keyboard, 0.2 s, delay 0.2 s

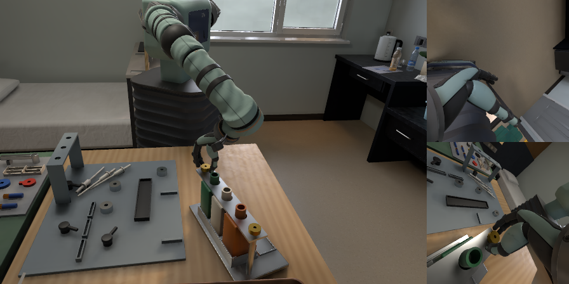R -1 442 684, -1 100 0, -70 -1 71, 30, tips 12 18 104, 20 61 105, 5 60 105. L 114 658 1514, 53 10 -84, -17 -96 -22, 81, tips 13 10 103, 18 -89 104, 3 -90 105. Base. Camera 1469, 2 47 88, 100 -4 0

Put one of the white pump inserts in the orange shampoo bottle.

R> a16 r12 w10 i1 q1
